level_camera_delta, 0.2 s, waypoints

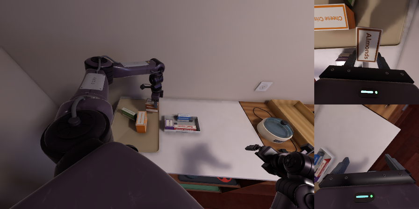R 455 538 166, 23 90 38, 61 17 -77, 110. L -6 600 564, 0 100 0, 15 0 99, 57. Base. Head 47 47. Camera 736, 0 74 68, 100 0 0

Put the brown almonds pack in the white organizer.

R500500500 L547491478500497500494 B500500500
